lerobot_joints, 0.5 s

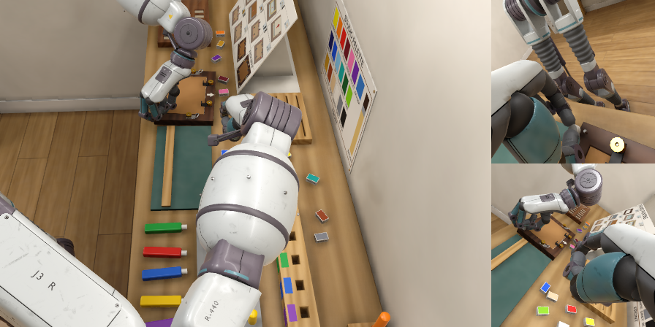R joints 59 50 -63 114 87 -55 -30, 545 -56 201, 2 14 -99, 15 98 14, 0, tips 44 96 117, 40 136 149, 7 50 80. L joints 74 55 -98 104 -73 75 70, 427 242 33, -1 -1 -100, 87 49 -2, 0, tips 25 -45 133, 27 -72 135, 9 -56 78. Torso joints 562. Base. Camera 285 -734 988, 25 60 -76, 94 -34 4
{"right_j1.pos": 59.3, "right_j2.pos": 49.8, "right_j3.pos": -63.2, "right_j4.pos": 114.0, "right_j5.pos": 87.3, "right_j6.pos": -54.7, "right_j7.pos": -30.1, "right_grip.pos": 0, "right_thumb_x.pos": 44.3, "right_thumb_y.pos": 95.7, "right_thumb_z.pos": 117.2, "right_index_x.pos": 40.2, "right_index_y.pos": 136.2, "right_index_z.pos": 149.3, "right_middle_x.pos": 7.3, "right_middle_y.pos": 49.6, "right_middle_z.pos": 80.0, "left_j1.pos": 73.6, "left_j2.pos": 55.4, "left_j3.pos": -98.5, "left_j4.pos": 103.7, "left_j5.pos": -72.8, "left_j6.pos": 75.2, "left_j7.pos": 69.9, "left_grip.pos": 0, "left_thumb_x.pos": 24.6, "left_thumb_y.pos": -44.7, "left_thumb_z.pos": 132.9, "left_index_x.pos": 27.2, "left_index_y.pos": -72.0, "left_index_z.pos": 135.4, "left_middle_x.pos": 8.6, "left_middle_y.pos": -55.7, "left_middle_z.pos": 78.4, "t1.pos": 562.4, "forward.pos": 0.0, "left.pos": 0.0, "turn_left.pos": 0.0}

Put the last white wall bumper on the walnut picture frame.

{"right_j1.pos": 59.4, "right_j2.pos": 49.9, "right_j3.pos": -63.1, "right_j4.pos": 114.1, "right_j5.pos": 87.2, "right_j6.pos": -54.7, "right_j7.pos": -30.0, "right_grip.pos": 0, "right_thumb_x.pos": 44.8, "right_thumb_y.pos": 95.6, "right_thumb_z.pos": 117.7, "right_index_x.pos": 40.3, "right_index_y.pos": 136.3, "right_index_z.pos": 149.2, "right_middle_x.pos": 7.3, "right_middle_y.pos": 49.6, "right_middle_z.pos": 79.9, "left_j1.pos": 74.6, "left_j2.pos": 56.3, "left_j3.pos": -99.7, "left_j4.pos": 103.7, "left_j5.pos": -72.4, "left_j6.pos": 74.9, "left_j7.pos": 68.8, "left_grip.pos": 0, "left_thumb_x.pos": 25.4, "left_thumb_y.pos": -49.6, "left_thumb_z.pos": 130.8, "left_index_x.pos": 28.1, "left_index_y.pos": -66.7, "left_index_z.pos": 132.9, "left_middle_x.pos": 8.7, "left_middle_y.pos": -55.3, "left_middle_z.pos": 78.6, "t1.pos": 561.7, "forward.pos": 0.0, "left.pos": 0.1, "turn_left.pos": 0.0}
